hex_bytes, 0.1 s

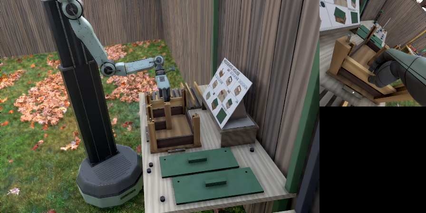R -24 769 1460, 0 100 -6, 12 -6 -99, 6, tips 19 44 149, 30 69 150, 7 69 150, -14 52 68. Base. Camera 897, -5 49 87, 100 9 0

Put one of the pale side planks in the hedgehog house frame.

8007FE82B8007F3805F0F8007CC80D806820807801820807800800800800800800
